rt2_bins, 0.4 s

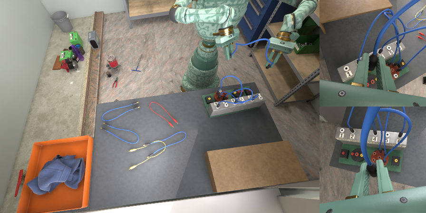R 616 -56 353, 49 30 -82, 52 -85 1, 14. L 683 135 351, 66 -34 -67, -46 -89 0, 14. Base. Camera 1255 -380 1028, -45 -7 -89, -1 100 -7

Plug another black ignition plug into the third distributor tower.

0 127 129 106 132 123 128 255 137 123 105 123 118 128 255 128 128 128
